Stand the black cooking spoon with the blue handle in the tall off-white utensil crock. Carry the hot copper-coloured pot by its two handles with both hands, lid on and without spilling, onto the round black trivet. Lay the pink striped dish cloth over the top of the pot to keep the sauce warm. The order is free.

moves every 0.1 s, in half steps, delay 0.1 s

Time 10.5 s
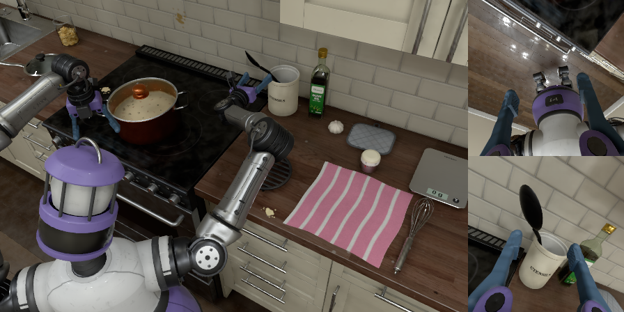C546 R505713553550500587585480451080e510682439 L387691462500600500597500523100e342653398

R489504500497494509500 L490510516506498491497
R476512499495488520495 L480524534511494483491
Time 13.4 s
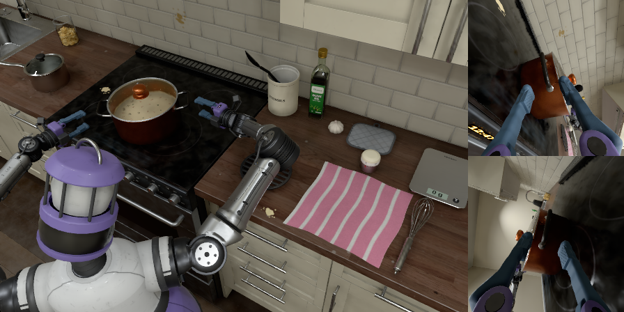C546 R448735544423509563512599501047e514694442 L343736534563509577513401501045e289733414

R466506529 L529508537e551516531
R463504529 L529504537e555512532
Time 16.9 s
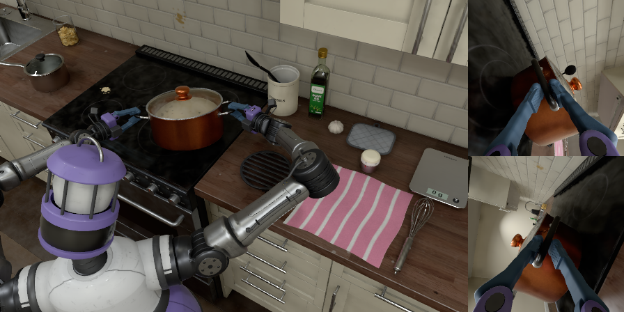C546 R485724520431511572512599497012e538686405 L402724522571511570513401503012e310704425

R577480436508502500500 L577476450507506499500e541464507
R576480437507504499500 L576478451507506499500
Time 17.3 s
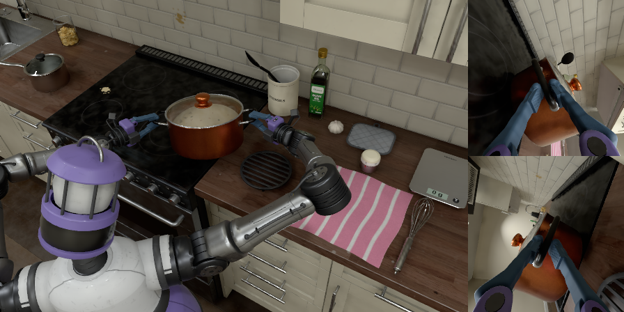C546 R503724508434511574512599496012e539682392 L420724512573512567513401503012e321694426

R576478437507504499500 L576480451510508499500
R576478437507504499500 L576482451510508499500
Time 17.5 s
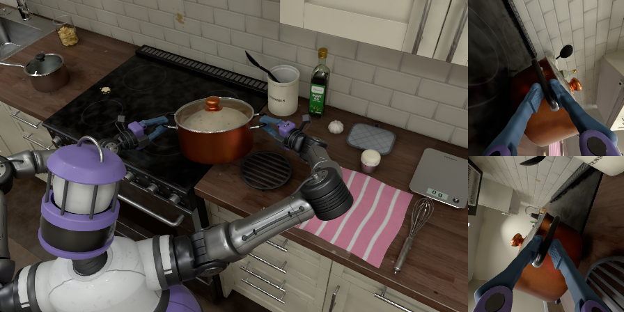C546 R509724503435510575512599496012e539680390 L427724509574511566513401502012e324693426

R576480437507504499500 L577482450508506497500
R579480437507504499500 L577482450508506497500
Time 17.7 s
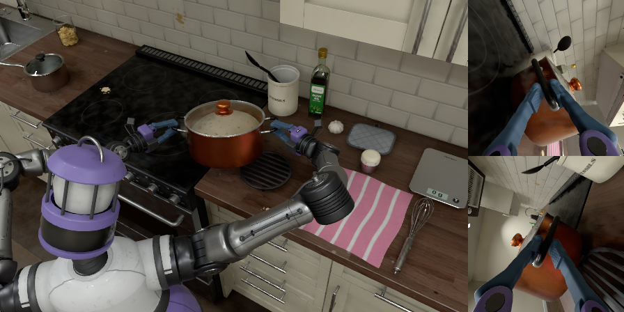C546 R520724495436510576512599496012e538678384 L438724503576511564513401501012e334689426

R577480439507506499500 L577482450507506499500
R574480439 L576482451506506497500
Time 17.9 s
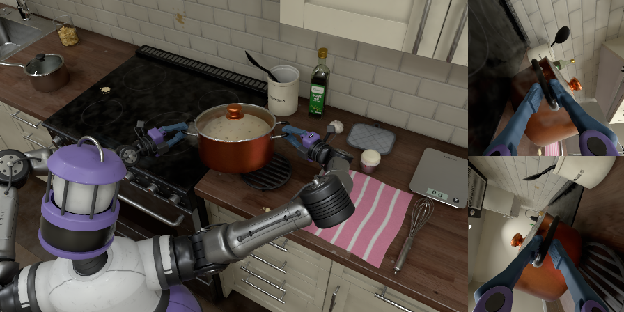C546 R529724489438510577511599496012e537677381 L447724498577510563513401500012e341687425

R573480437506504497500 L573482451506506497500
R567480443506504497500 L568484454506506497500
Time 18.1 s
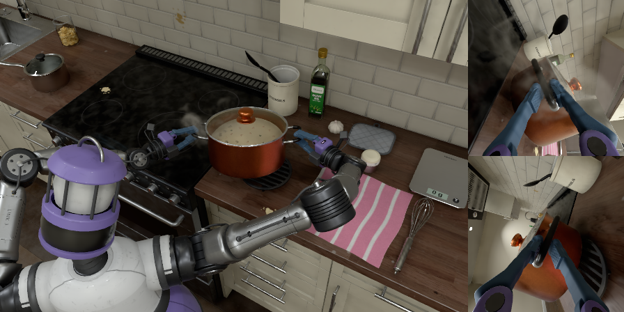C546 R538724483439510579511599496012e537676378 L456724493578511561513401500012e349685424

R556484451507504499500 L558488461507506496500
R535496467 L535502473
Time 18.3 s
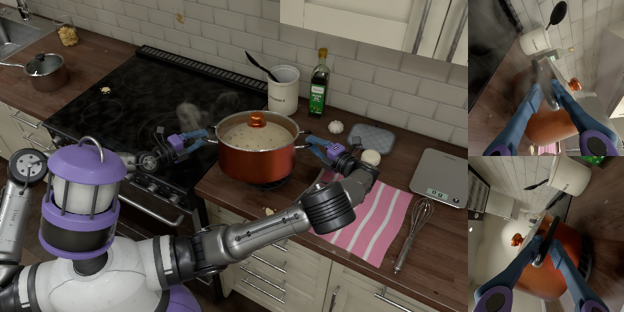C546 R545724477440510580511599496012e537677377 L464724489579511560513401500012e354685423

R514510483 L514516483e510532513
R501514493 L501520493e495542520
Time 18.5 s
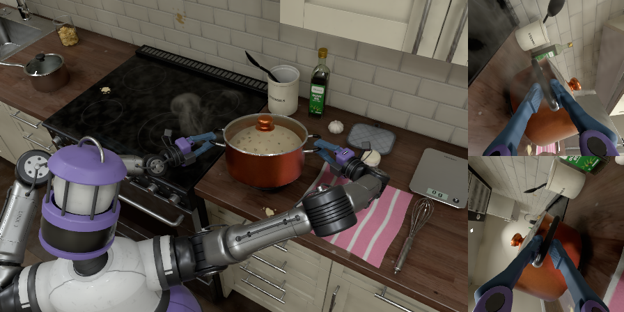C546 R549727474441510580511599496012e538679377 L468726487580510559513401499012e356688424

R496510496 L496516496e492536517
R496508496504502499500 L494514494e496522510
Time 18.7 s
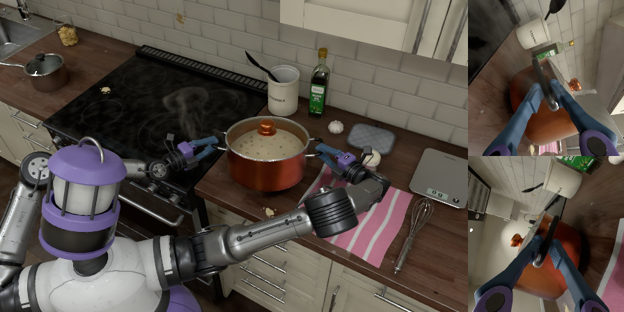C546 R549730474441509580512599497012e539680378 L468730487580509559512401498012e355693426

R497506494 L496510493e500514506
R497504494 L497506494e501512504
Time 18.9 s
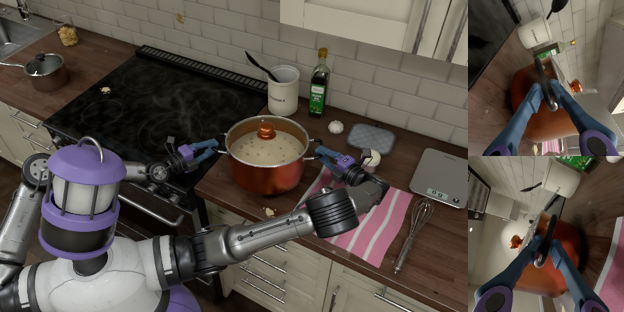C546 R549733474441509581512599497011e540681378 L468732487580509559512401498011e355694427

R497504494 L497506494e501512504
L496500496e500508503
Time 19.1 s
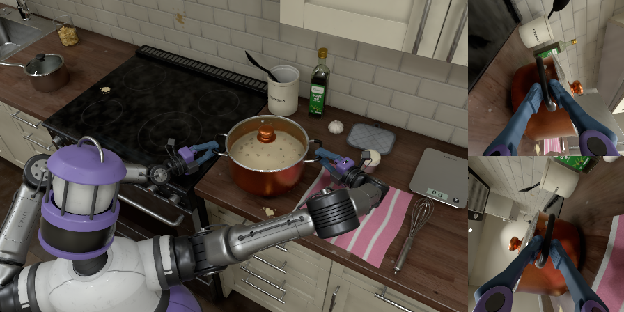C546 R549734474442509581512599498011e540682378 L468734487580508559512401498011e355696427

Le501502501
hold
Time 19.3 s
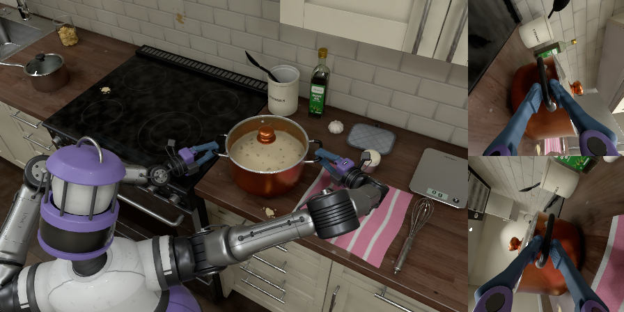C546 R549734474442508581512599498011e540682378 L468734487580508559511401497011e355696428

hold
R497500497 L496500496
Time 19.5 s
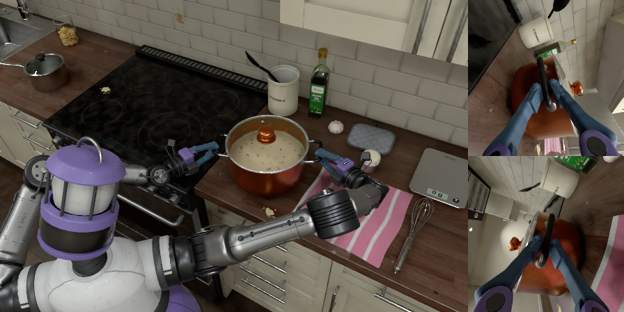C546 R549734474442508581512599498011e540682378 L468734487580508559511401497011e355696428

R497508497500498500513 L497508497499500501513
hold
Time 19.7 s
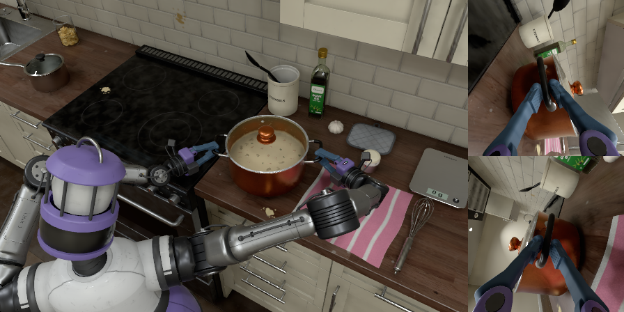C546 R549734474442508581512599499011e541683379 L468734487580507559511401497011e355696428

L499510496
hold
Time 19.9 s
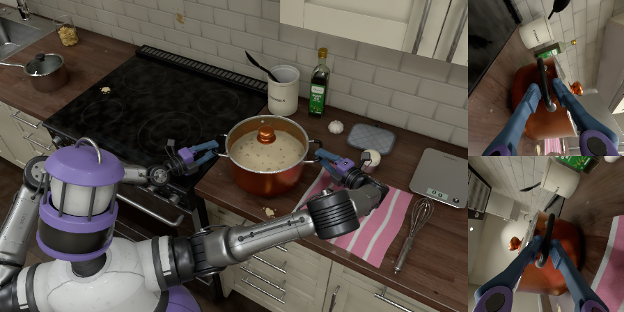C546 R549734474441508580512599499017e541683379 L467734487580508559512401497024e355696428

L501506496499500501500
hold
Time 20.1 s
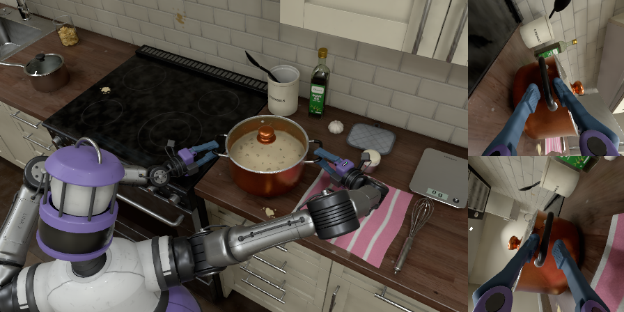C546 R549735474441508580512599499024e541683379 L467735486580508559512401498024e355696428

R501500496 L497500497
R510500484 L486498489
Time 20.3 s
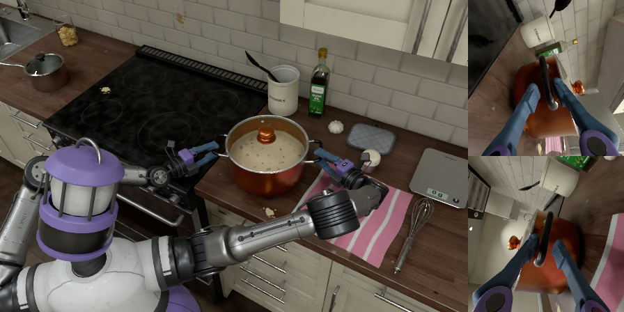C546 R549735474441508580512599499024e541683379 L467735486580508560512401498024e356696427

R521496470500500500515 L470496479500500500515
R532494456 L456494468
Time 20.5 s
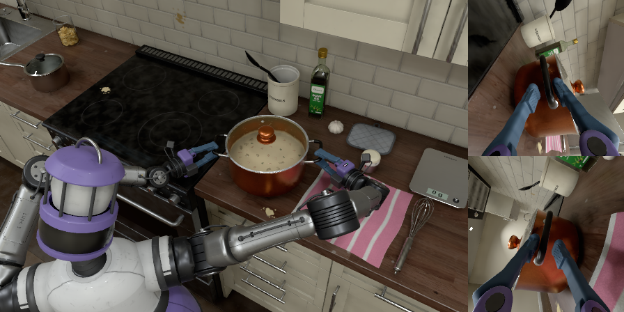C546 R550735471441508580512599498024e541683378 L465735484580509559512401498024e352694427

R536494449500500500522 L450494462500500500520
R531494457 L457494469
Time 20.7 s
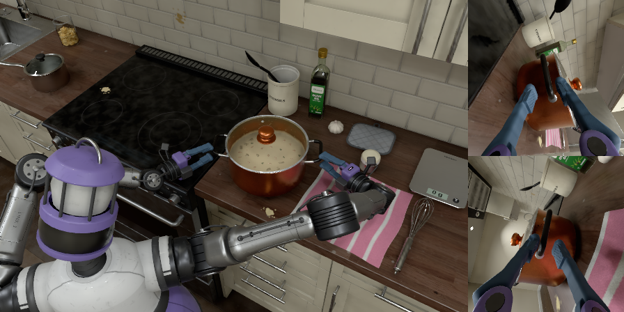C546 R554734466441508580512599498024e540682377 L460734481580509560512401498043e347690427

R522496469 L470496479
R513498484 L486498489
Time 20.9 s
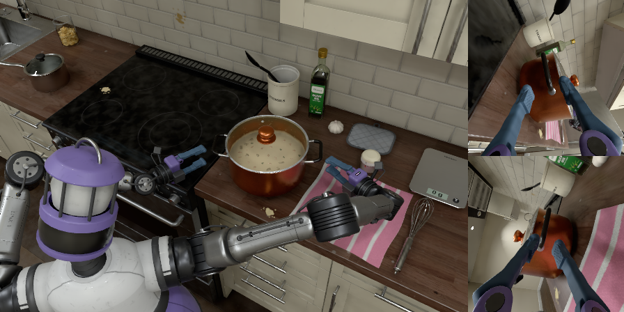C546 R557734462441508580512599498027e540682376 L456734477580509560512401498046e344689426

hold
L500500500
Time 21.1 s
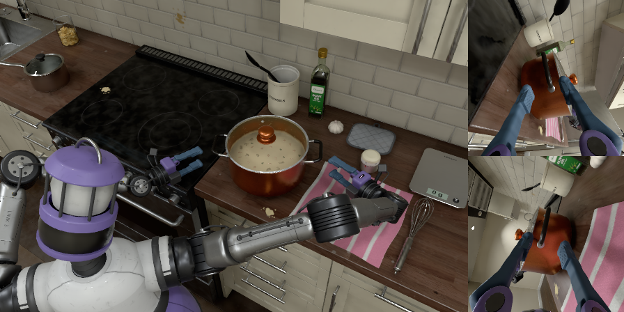C546 R558734460441508580512599498046e540682376 L455734477580509560512401498046e344688426

R499500501
hold
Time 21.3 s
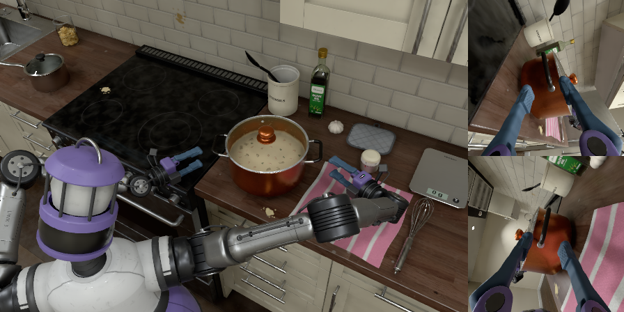C546 R559734460441508580512599498046e540682376 L455734476580509560512401498046e344688426

hold
hold
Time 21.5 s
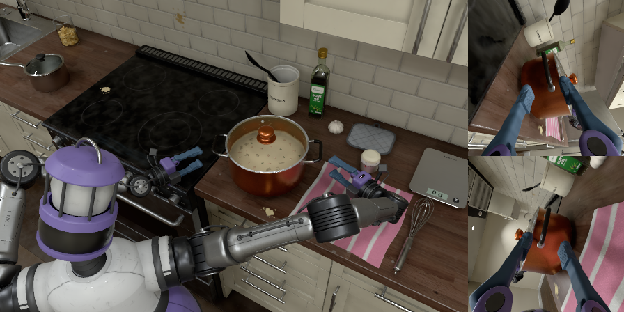C546 R558734461441508580512599498046e540682376 L455734476580509560512401498046e343688426

hold
hold
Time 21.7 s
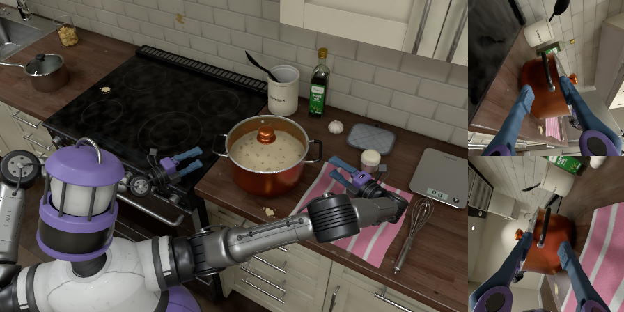C546 R558734461441508580512599498046e540682376 L455734477580509560512401498046e343688426

hold
hold
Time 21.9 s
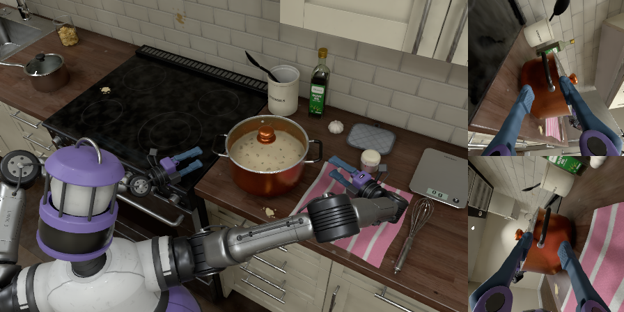C546 R558734461441508580512599498046e540682376 L455734477580509560512401498046e343688426

hold
hold
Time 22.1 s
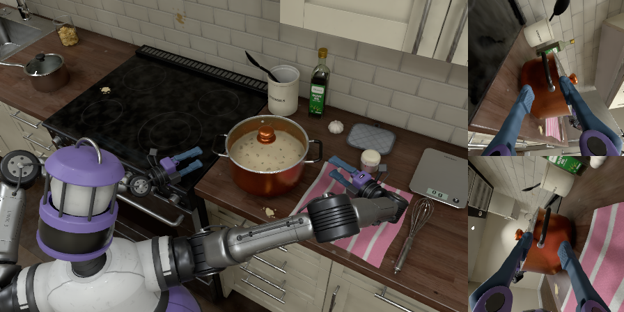C546 R558734461441508580512599498046e540682376 L455734477580509560512401498046e343688426

hold
hold
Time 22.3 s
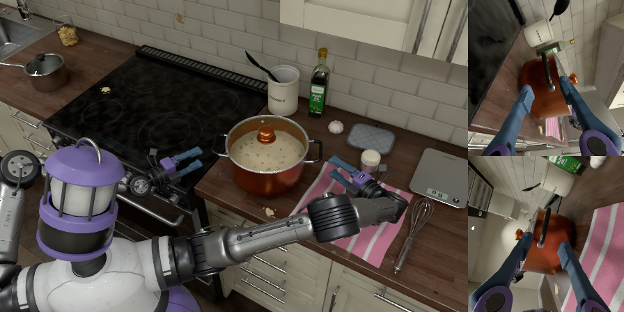C546 R558734461441508580512599498046e540682376 L455734477580509560512401498046e343688426

hold
hold
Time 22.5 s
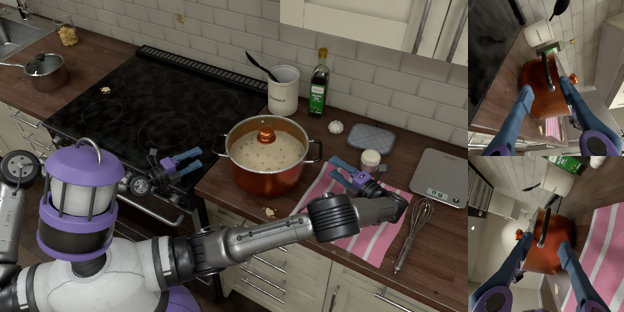C546 R558734461441508580512599498046e540682376 L455734477580509560512401498046e343688426

hold
hold
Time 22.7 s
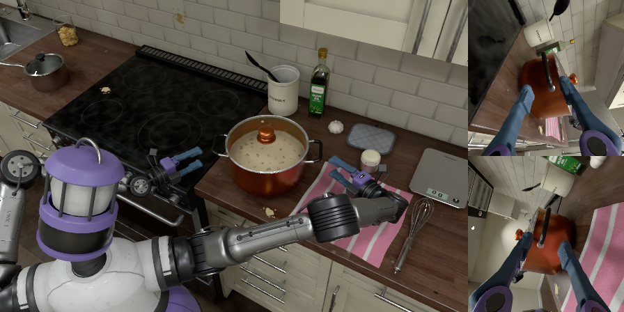C546 R558734461441508580512599498046e540682376 L455734476580509560512401498046e343688426

hold
hold
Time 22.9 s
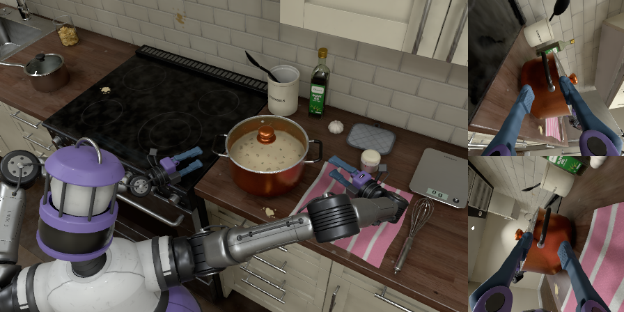C546 R558734461441508580512599498046e540682376 L455734476580509560512401498046e343688426

R517496508500514503500 L485492510
R536490518500528506500 L469482520
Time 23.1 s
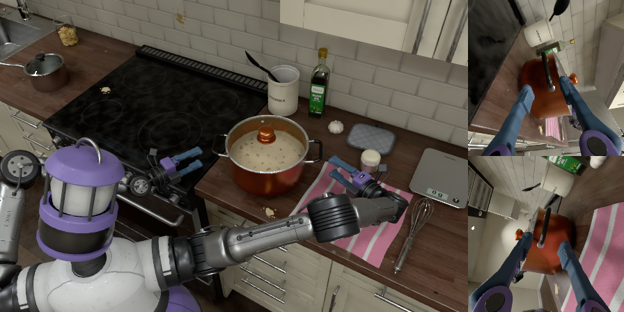C546 R559734461442508581512599498046e540682375 L454734477580509559512401498046e342688426

R553486526497544509500 L455474529
R568486531496556513500 L448470533
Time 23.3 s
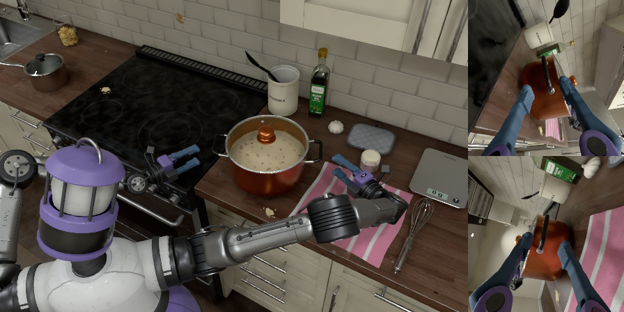C546 R564732463453507588509600497046e539680374 L450731479580509560512401498046e338687426

R581486526493562516500 L444468537
R589490518490566518500 L442468539
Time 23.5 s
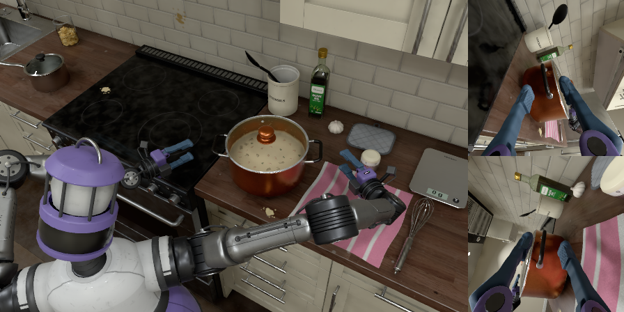C546 R572731467473507596502600494046e538678371 L444728483580509560512401498046e331687425

R589496506489566523500 L442470539
R588500499487566527500 L441468537
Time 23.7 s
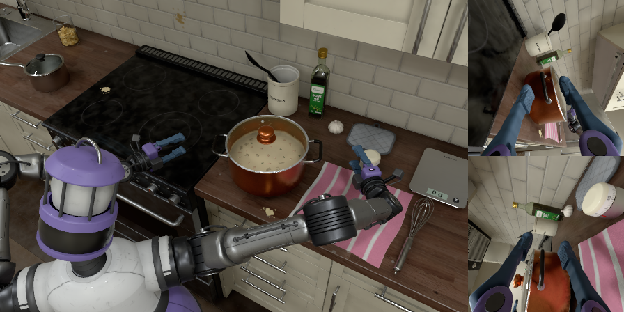C546 R579730468491509599495599491046e537677371 L439725486580509560512401498046e328687424

R581504495485564530500 L444468537
R573508491482562533500 L448470536
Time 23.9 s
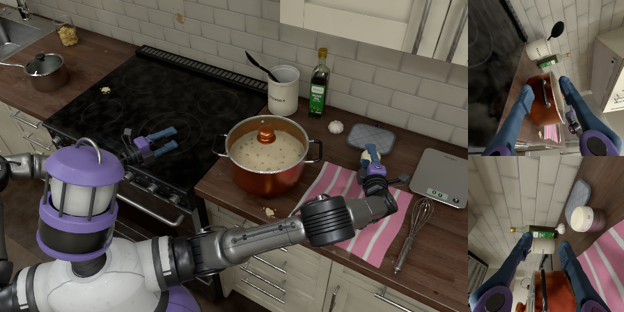C546 R591730468519515597480597489046e534674369 L431721491580509560512401498046e319689423

R564512490483558537500 L459478527
R552512490482554541497 L470484519
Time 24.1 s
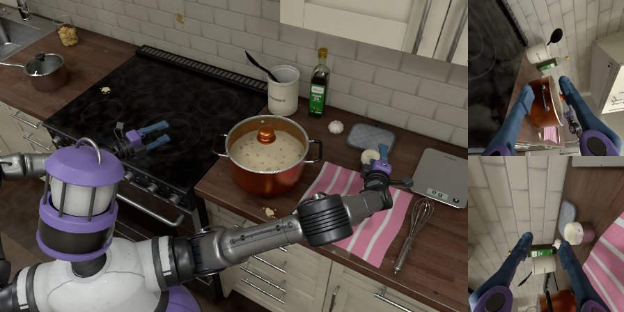C546 R599731467538525589465593489046e533672369 L426718495580509560512401498046e315690422

R540514491483552545500 L486492509
R528514491483548548500 L496498504
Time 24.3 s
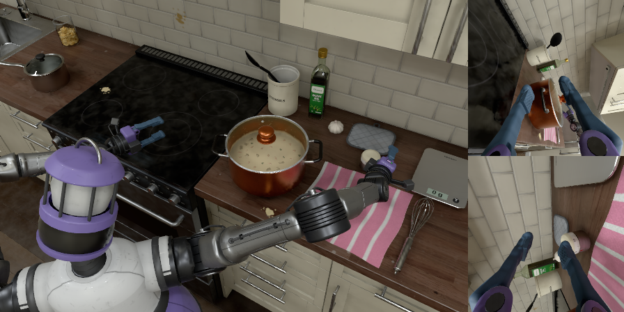C546 R603732466547534581452587491046e532670371 L423716496580509559512401498046e314691422

R518520487482546550500
R513526476482544552500 L501498499
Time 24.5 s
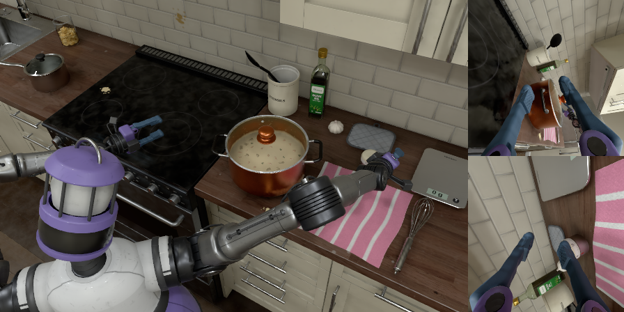C546 R606734465554552567432574497043e530667377 L423716497580509560512401498046e313691422

R505530463482542552500
R501534450482540552500
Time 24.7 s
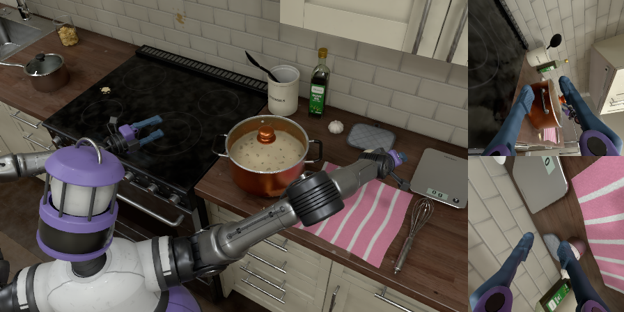C546 R607737462552567554419559505043e531668378 L423716497580509559512401498046e313691422

R498538436479540552500
R495540422476542553500
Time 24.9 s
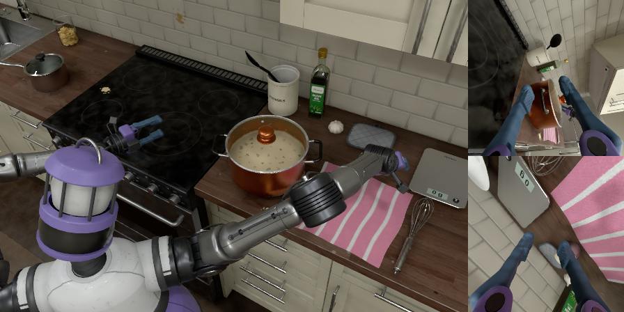C546 R607741456544580541411542515043e532670379 L423716497580509560512401498046e313691422

R489538411475542551500
R484534403475542548500
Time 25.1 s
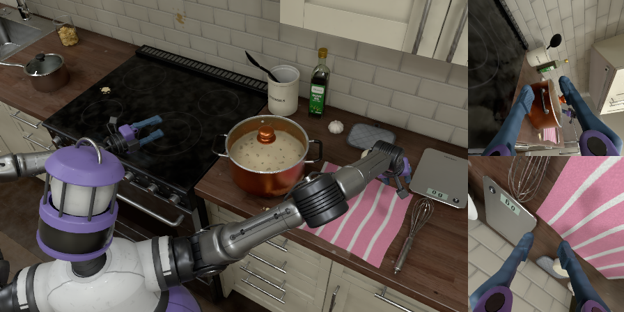C546 R607745447533590527407526527043e534671380 L423716497580509559512401498046e313691422

R481526405475538545500
R478520414475534540500
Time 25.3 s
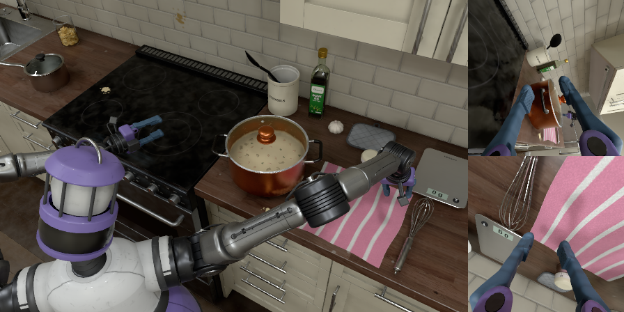C546 R605749437519597515409512539043e535673381 L423716497580509559512401498046e313691422

R482514432480526531500
R488508455486516520500
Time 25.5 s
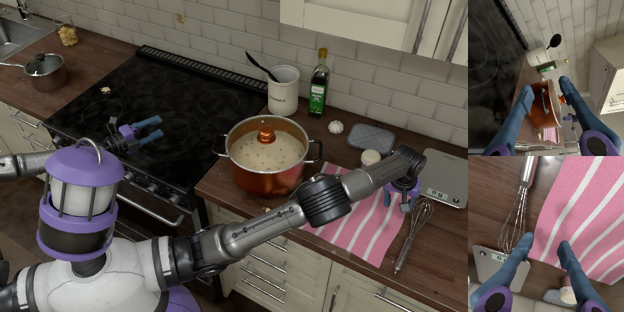C546 R603750428507600505413503549043e536675381 L423716497580509559512401498046e313691422

R494504477493508510500
hold
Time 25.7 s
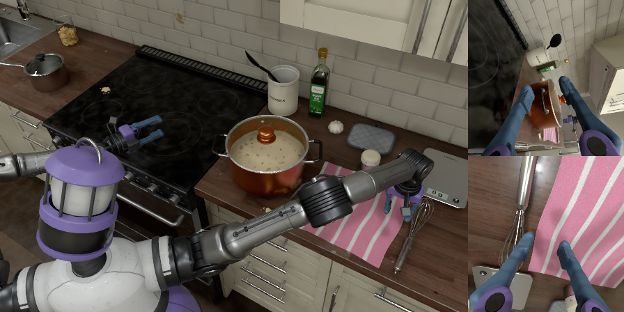C546 R602751424500600501415500553043e536675382 L423716497580509559512401498046e313691422

hold
hold
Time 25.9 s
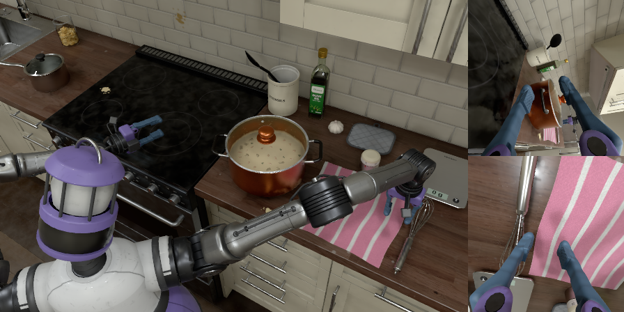C546 R602751424500600500416500554043e536675382 L423716497580509560512401498046e313691422

R493520501500500500497
R486540503500500500495
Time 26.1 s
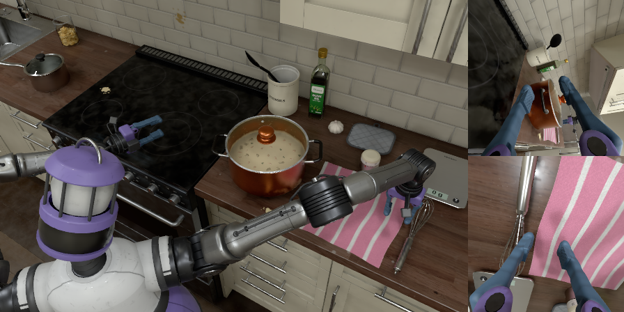C546 R601753424500600500416500554043e536675382 L423716497580509560512401498046e313691422

R486548503
R489546503500498500500
